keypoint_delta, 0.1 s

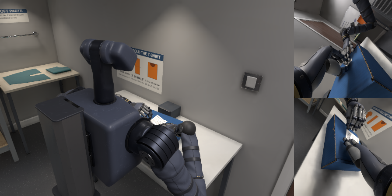R 127 685 862, 1 97 24, -51 -20 83, 29, tips 55 104 74, 27 143 97, 4 153 102, -18 145 97, -40 122 86. L 8 618 962, 69 70 -16, -51 63 59, 18, tips 16 -30 125, 21 -63 126, 4 -63 125, -12 -64 122, -27 -66 109. Base. Camera 1549, 1 44 90, 100 -1 0

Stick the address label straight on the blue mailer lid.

R499509504499497500514507475t500500500i501493507m501486512r500500501 L492499510498503502503497497t499500500i499500500m500499500r500500500l500500500 B500500500
